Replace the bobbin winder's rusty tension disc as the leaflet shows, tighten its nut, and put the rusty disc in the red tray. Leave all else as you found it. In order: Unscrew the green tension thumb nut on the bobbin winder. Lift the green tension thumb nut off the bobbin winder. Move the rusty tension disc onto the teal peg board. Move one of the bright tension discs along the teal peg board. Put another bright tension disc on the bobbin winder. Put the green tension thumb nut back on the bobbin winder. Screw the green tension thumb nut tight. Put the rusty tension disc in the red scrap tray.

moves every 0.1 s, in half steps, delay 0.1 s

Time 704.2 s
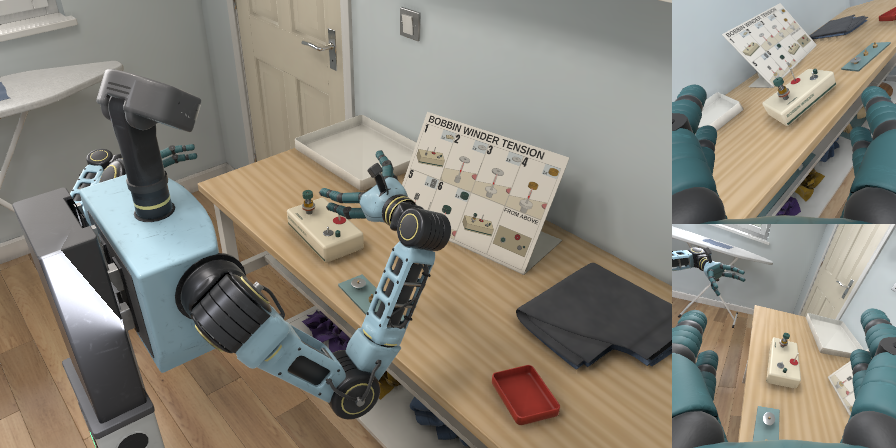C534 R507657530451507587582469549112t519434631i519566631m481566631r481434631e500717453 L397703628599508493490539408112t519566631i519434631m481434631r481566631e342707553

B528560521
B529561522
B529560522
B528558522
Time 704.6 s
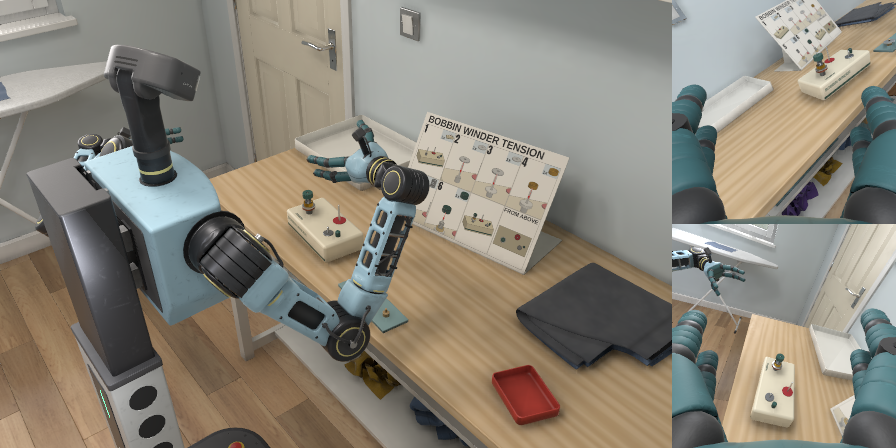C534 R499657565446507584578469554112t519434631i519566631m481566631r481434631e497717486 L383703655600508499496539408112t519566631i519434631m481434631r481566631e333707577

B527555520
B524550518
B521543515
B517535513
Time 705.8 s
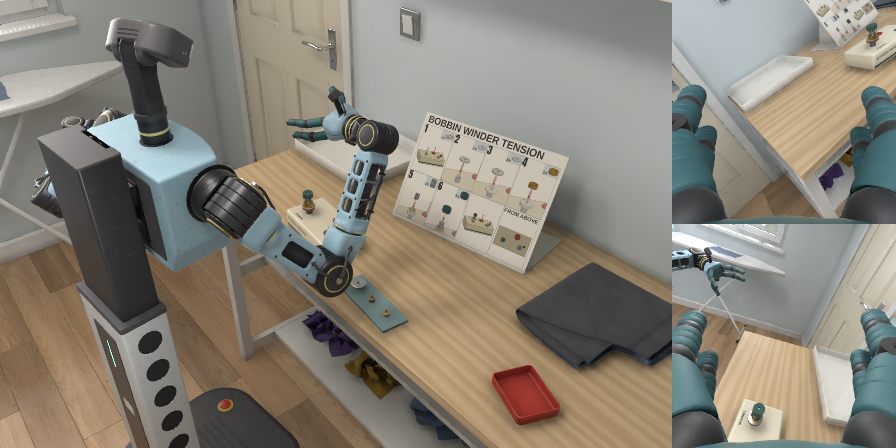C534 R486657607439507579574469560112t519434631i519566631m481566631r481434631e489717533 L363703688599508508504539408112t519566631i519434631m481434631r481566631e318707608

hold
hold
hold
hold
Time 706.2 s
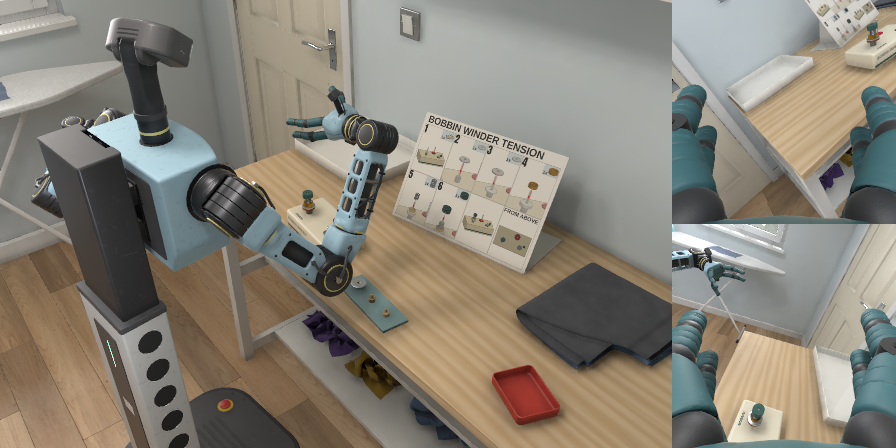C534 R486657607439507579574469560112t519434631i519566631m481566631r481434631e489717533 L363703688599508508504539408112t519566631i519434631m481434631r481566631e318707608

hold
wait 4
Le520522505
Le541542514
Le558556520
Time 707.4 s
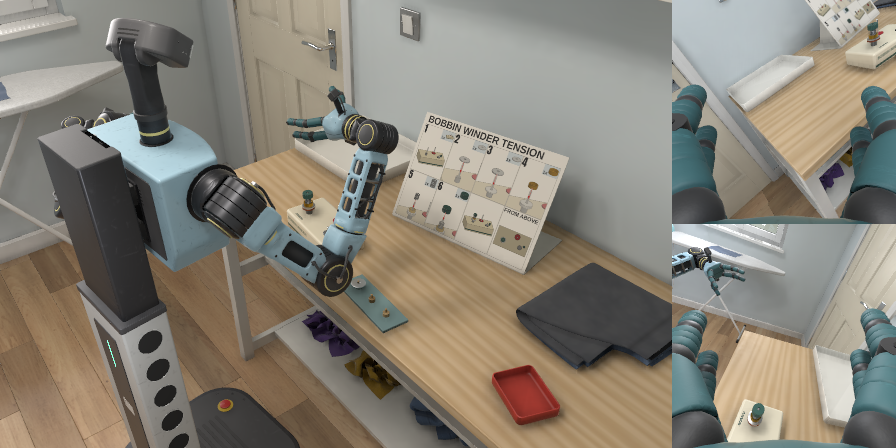C534 R486658607439508579574469560112t519435631i519565631m481565631r481435631e490717533 L363703688599508508504539408112t519565631i519435631m481435631r481565631e329717612

R518550454466504485500t500511500i500489500m500489500r500511500 L565492468555512528500t500489500i500511500m500511500r500489500e507506481
R524566443452506479500t500511500i500489500m500489500r500511500 L587490457574518536500t500489500i500511500m500511500r500489500e511512479
R529576435445506476500t500511496i500489498m500489498r500511498e556466411 L601490451585524542500t500489500i500511500m500511500r500489500e514512484
R531582434441508474500t500511490i500489493m500489493r500511493e564448386 L608488448589530542500t500489500i500511500m500511500r500489500
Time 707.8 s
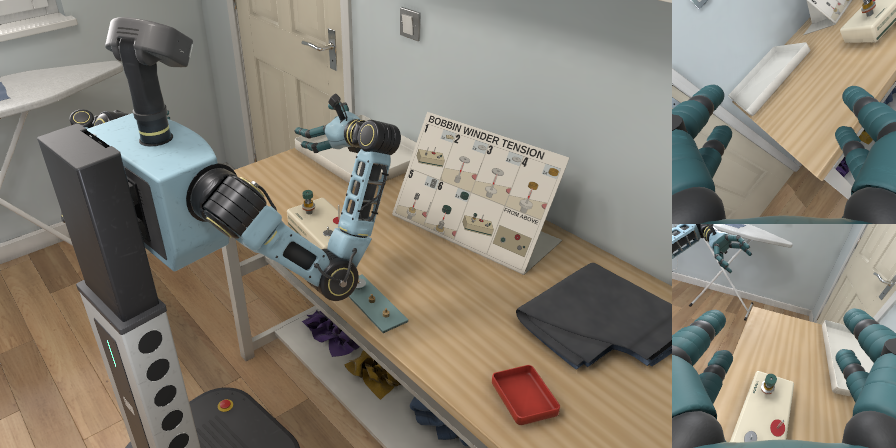C534 R489665601442525577573475563085t519450631i519551632m481551632r481449632e494715527 L372703684598521506492562422085t519550631i519449631m481449631r481551631e332719610

R529582431441510474500t500515484i500488487m500488487r500512487e561436375 L610488448589536542500t500489500i500511500m500511500r500489500
R528584429441512472500t500514484i500484483m500484483r500516483e548430383 L610488448587542544500t500489500i500511500m500511500r500489500
R527584431441514472500t500512488i500487485m500487485r500513485e539424392 L608488448585548544500t500489500i500511500m500511500r500489500
R527584433442516470500t500509492i500490489m500490489r500510489e530418401 L608488448583554544500t500488500i500512500m500512500r500488500
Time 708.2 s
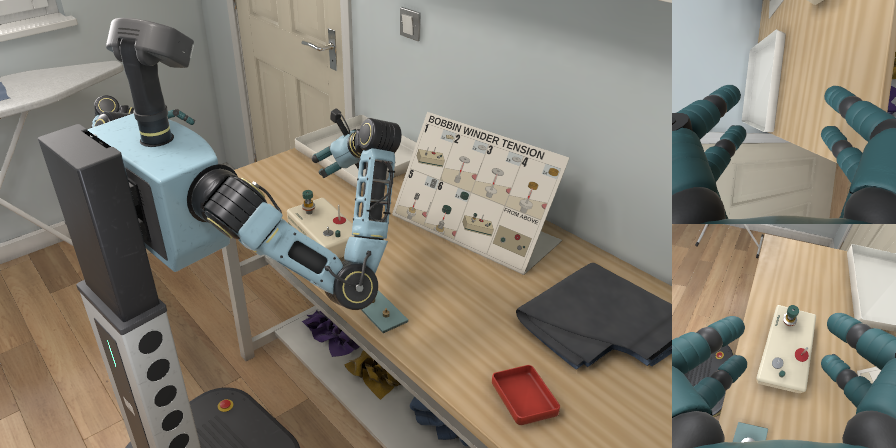C534 R494681590453559565574486566052t519468617i519536621m481536621r481464621e503706507 L391701676590543505461586467059t519536631i519461631m481461631r481539631e333720610

R527584433443516470500t500508496i500492493m500492493r500508493e521420416 L608490448579558541500t500488500i500512500m500512500r500488500
R527584433444518468500t500502498i500492496m500492496r500508496e513432435 L610490448575564540500t500487500i500512500m500512500r500488500
R527584435446518466500t500504499i500498498m500498498r500503498e509436445 L606490448574568538500t500488500i500513500m500513500r500487500
R527584435446520466500i500498499m500498499r500502499e507446461 L602490447572574536500t500494500i500512500m500512500r500488500
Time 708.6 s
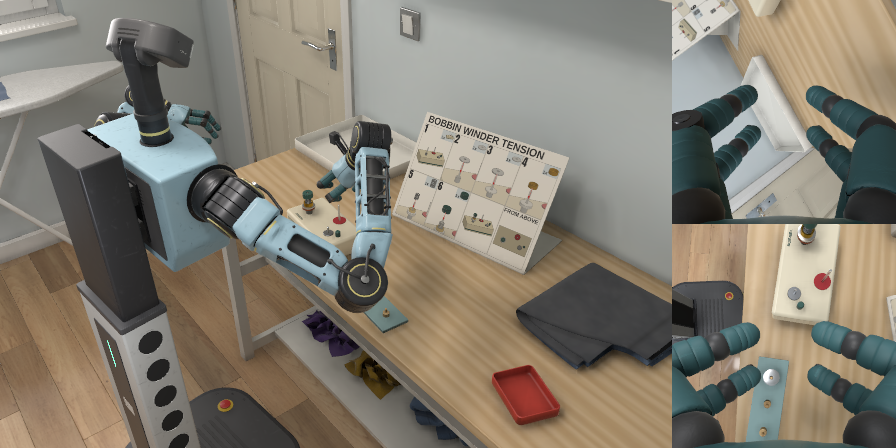C534 R499696578471585544578494562030t519478609i519524610m481524610r481476610e507693491 L410700667577563502438575524032t519522631i519474632m481474632r481526632e331716622

R527584435448520465500t500502499i500497498m500497498r500503498e506460473 L596492444570580534500t500496500i500506500m500506500r500494500e511402641
R524580439452520465500t500505497i500491495m500491495r500508495e504468482 L590494446566582531500t500496499i500505499m500505499r500495499e523378640
R519560450463514473500t500502500i500497499m500497499r500503499e503478490 L575496454557574528500t500498499e526370621
R513540465476510481500t500505498i500494497m500494497r500506497 L558496461545564522500e530372595
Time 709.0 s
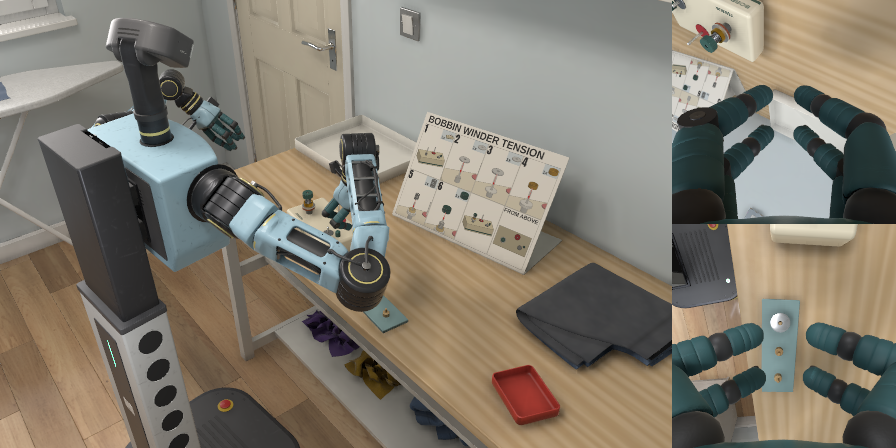C534 R505711567494598518584495554024t519480608i519520608m481520608r481480608e508685486 L428699658562578500449540576014t519514631i519484632m481484632r481516632e332699646

R507526477484506486500t500498502i500502503m500502503r500498503 L547498468538556517500t500501500i500501500m500501500r500499500e539398570
R504518484489504490500 L546498470536558517500e581466555
L559496464541572522500
R501504496i500502501m500502501r500498501 L575496452545588526500
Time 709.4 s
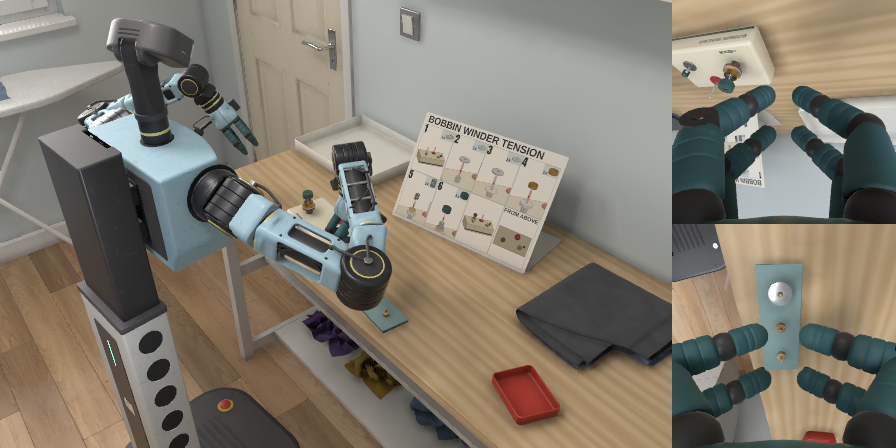C534 R507718562505600506586493550020t519482609i519518608m481518608r481482608e509684485 L437699652551586501478512597012t519514631i519486631m481486631r481514631e339682660

L586494445548600531500e687516535
L586496443546604530500e666472527
L584500445540604530500e645440518
R496498497 L580508446534604529500e624424509
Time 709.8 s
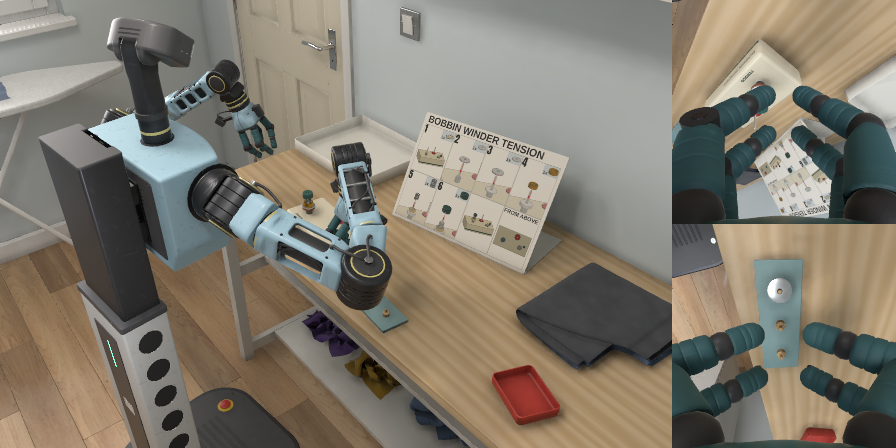C534 R508718561505600504586493550023t519480609i519520609m481520609r481480609e508684485 L451699644536593500533487593012t519514631i519486631m481486631r481514631e369686667

L579518450528606530500e618428496
L577530454522606531500e616432481
L576544458516604532500e613456467
L570548463508596529500e598478461
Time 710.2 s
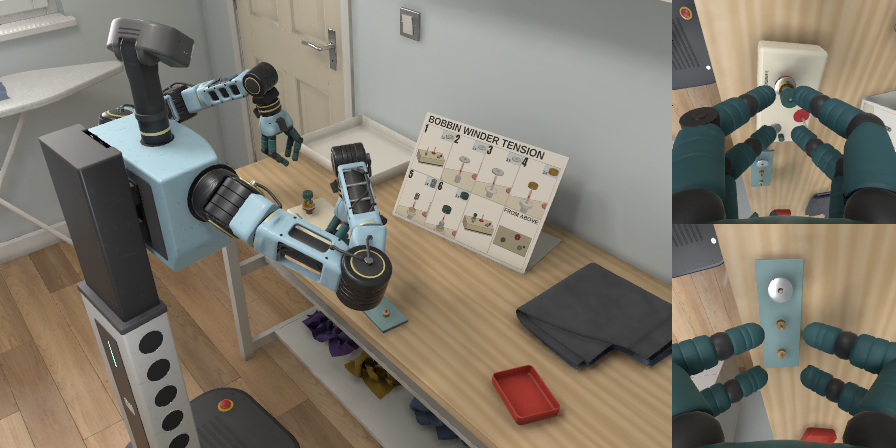C534 R507718561505600505586493550023t519480609i519520609m481520609r481480609e508684485 L465702635517599501584485552012t519514631i519486631m481486631r481514631e391674667

L557546469503578523500e580494460
L537534479500554514500e557492469
L518520488499530506500e526492485
hold
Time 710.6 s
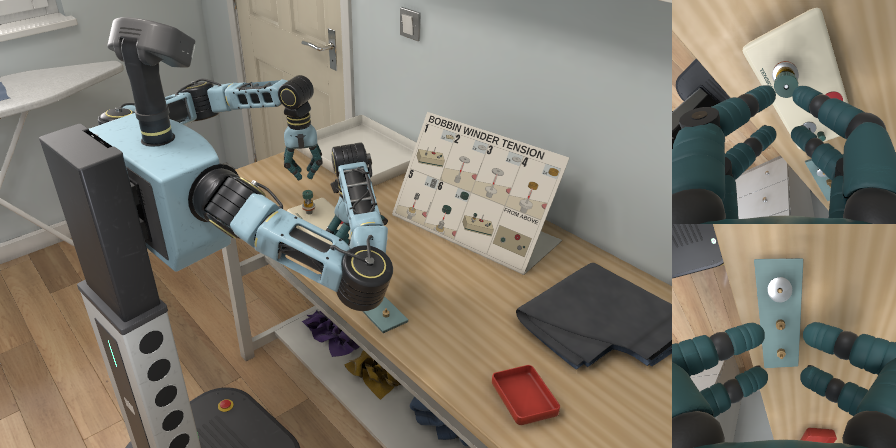C534 R508718561505600505586493550023t519480609i519520609m481520609r481480609e508684485 L475710630501600501600499504012t519514631i519486631m481486631r481514631e406670661

hold
hold
hold
hold
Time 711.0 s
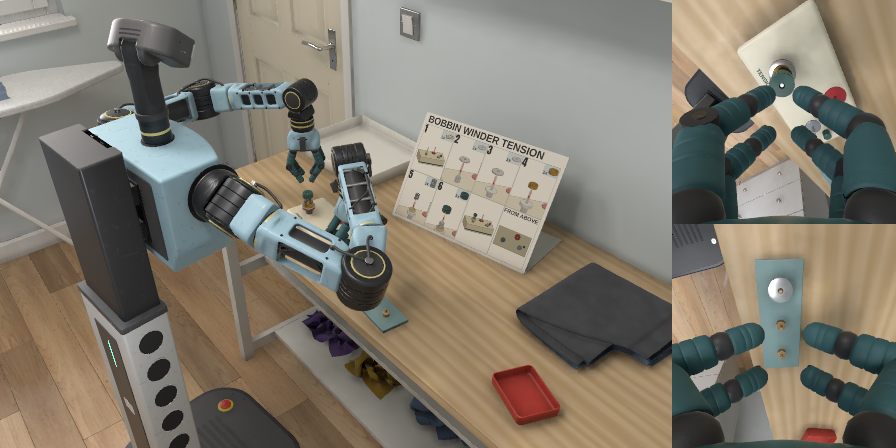C534 R507718561505600505586493550023t519480609i519520609m481520609r481480609e508684485 L476711629500600500600500499012t519514631i519486631m481486631r481514631e407669660

hold
hold
R496498499 L496498499
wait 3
L496506501500506500500t500499500i500503499m500503499r500497499
L495516503500514500500t500495498i500508497m500508497r500492497
L495528505500524500500t500499500i500503499m500503499r500497499
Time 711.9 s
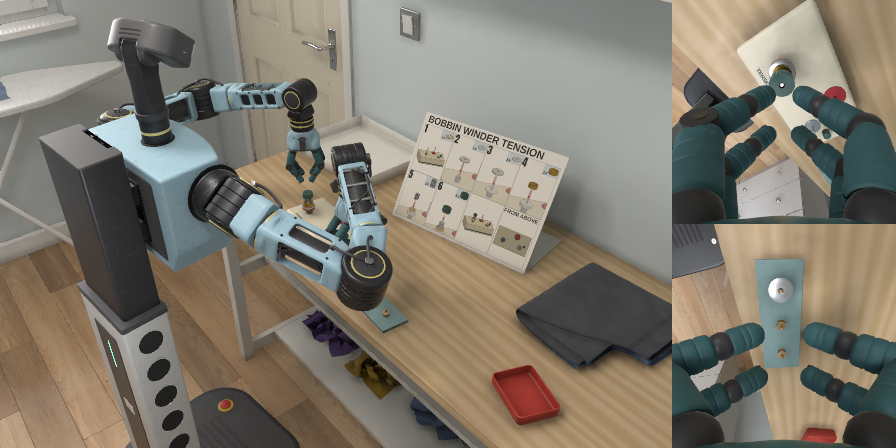C534 R507718561505600505586493550023t519480609i519520609m481520609r481480609e508684485 L476711629500600500600500498012t519514631i519486631m481486631r481514631e407669660

L495538505500530500500t500496499i500506498m500506498r500494498
L495542505500532500500t500501501i500499501m500499501r500501501
L495542503500530500500t500501501i500497502m500497502r500503502
L495540503500522500500
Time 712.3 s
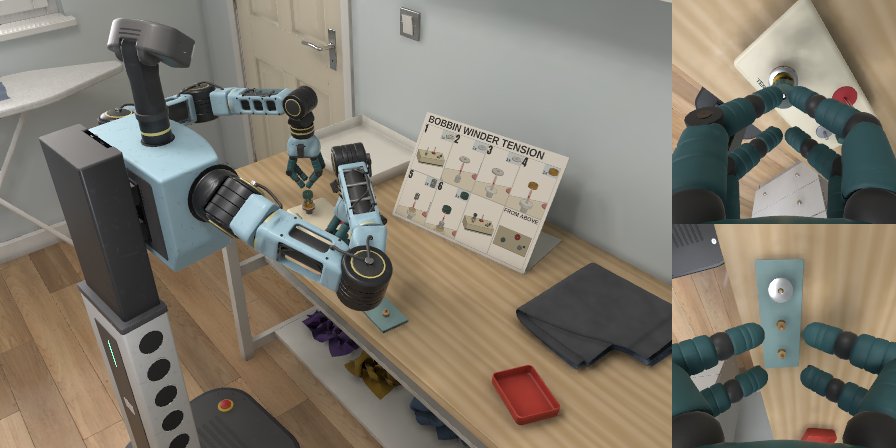C534 R507718561505600505586493550023t519480609i519520609m481520609r481480609e508684485 L476717630500600500598500483003t519510630i519492629m481492629r481508629e406672661

L495538503500514500500
L496534501
L496530499i500499500m500499500r500501500
L496520499
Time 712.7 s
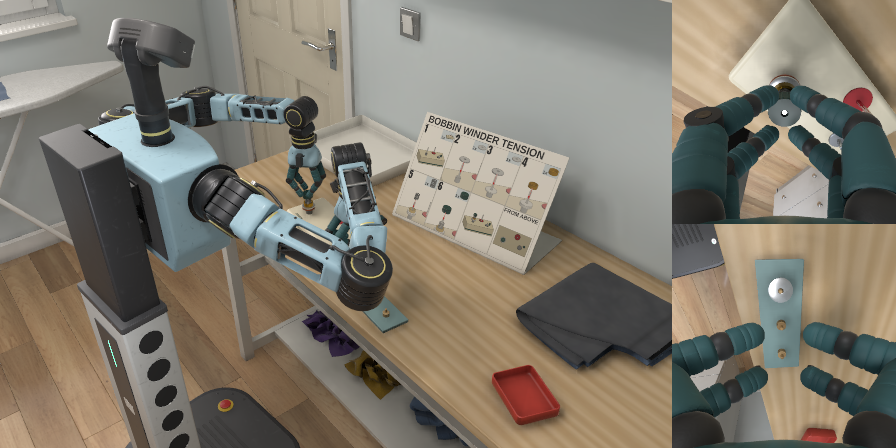C534 R507718561505600505586493550023t519480609i519520609m481520609r481480609e508684485 L475724630499600500596500472008t519512631i519488631m481488631r481512631e405675661

hold
hold
hold
hold
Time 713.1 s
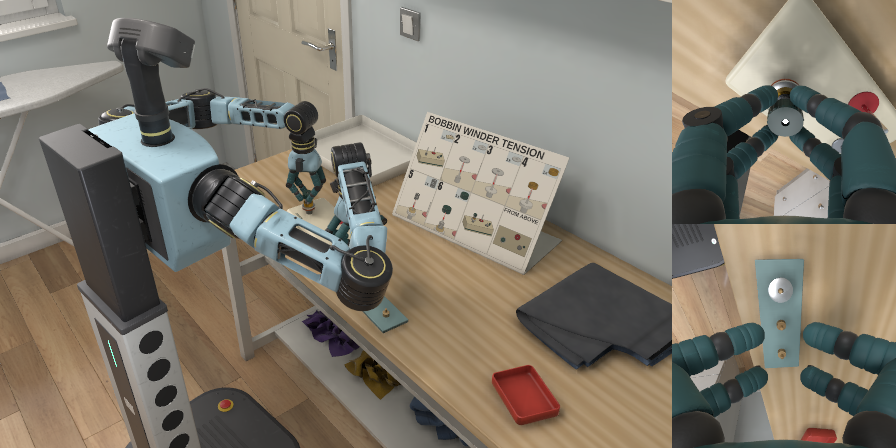C534 R507718561505600505586493550023t519480609i519520609m481520609r481480609e508684485 L475726630500600500596500472009t519512631i519488631m481488631r481512631e405676661

L498500500500498500500t500495500i500505500m500505500r500495500
L498500500500488500500
L498498500500448500500t500495500i500505500m500505500r500495500
L498498500500402500500t500495500i500505500m500505500r500495500
L496498499500368500500t500496498i500505498m500505498r500495498
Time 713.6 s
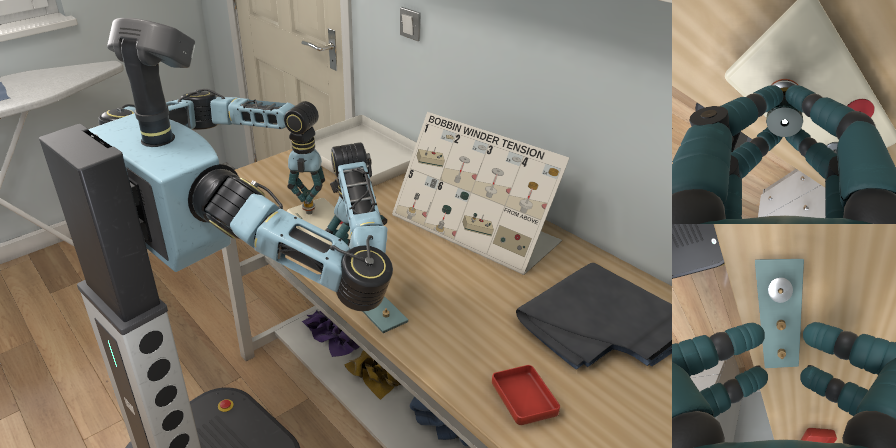C534 R507718561505600505586493550023t519480609i519520609m481520609r481480609e508684485 L475726630499600500599500489001t519509632i519492631m481491631r481508631e405676660

L498498500500356500500t500489495i500514493m500515493r500486493
L496498501502352500500t500484492i500521488m500523488r500479488e503508496
L498498502502352500500t500484492i500522488m500523487r500478488
L496498501502350500500
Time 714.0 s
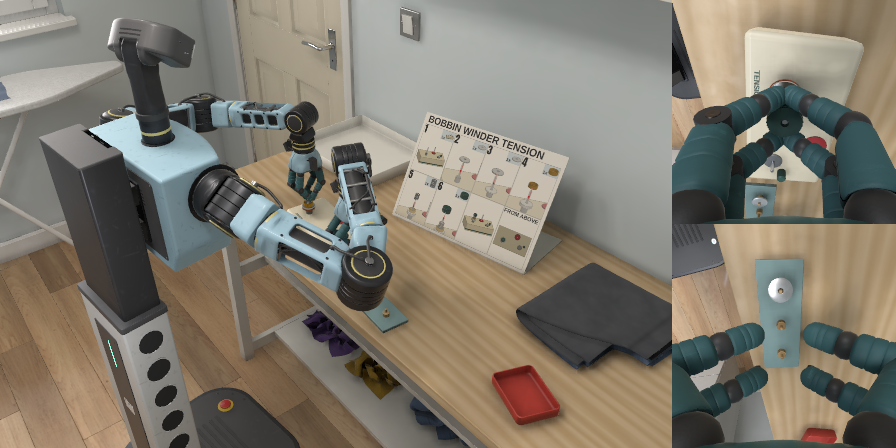C534 R507718561505600505586493550023t519480609i519520609m481520609r481480609e508684485 L475726630499600500574500567000t519506631i519495630m481496630r481503630e405679660

L496498501500350500500
L496498501500350500500
L496498501500352500500
L496498499500352500500
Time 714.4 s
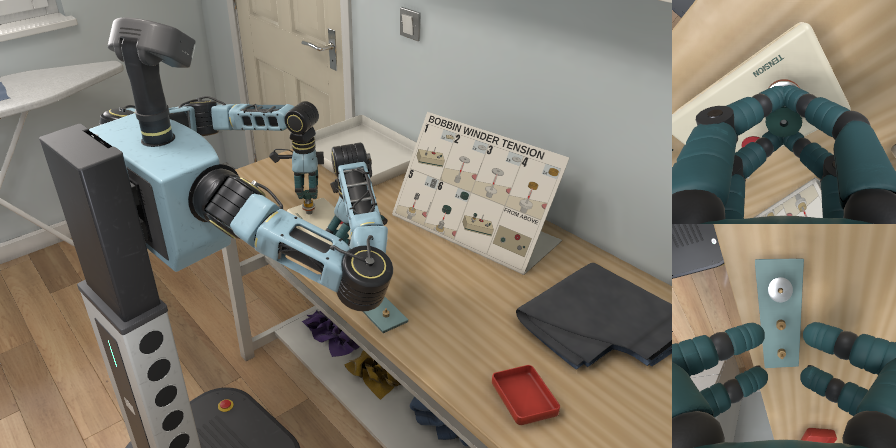C534 R507718561505600505586493550023t519480609i519520609m481520609r481480609e508684485 L475726630499600500494500600000t519504630i519496630m481496630r481503630e405681659

L496498499500352500500e501514494
L496498499500350500500
L496498499502350500500e501508496
L496498499502350500500e502498500
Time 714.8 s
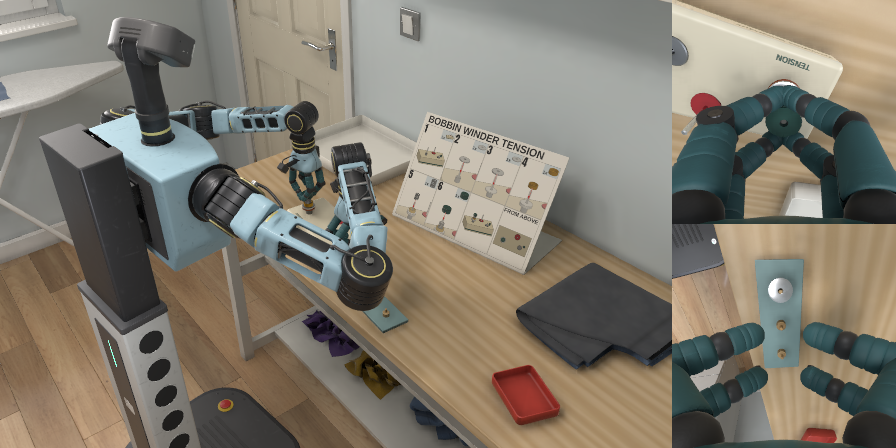C534 R507718561505600505586493550023t519480609i519520609m481520609r481480609e508684485 L475726630500600500419500559000t519503630i519496631m481496630r481503630e405684658

L496498499500352500500
R496498499 L496498499500352498500
L496498499500352498500e500498500
L496498499500350500500
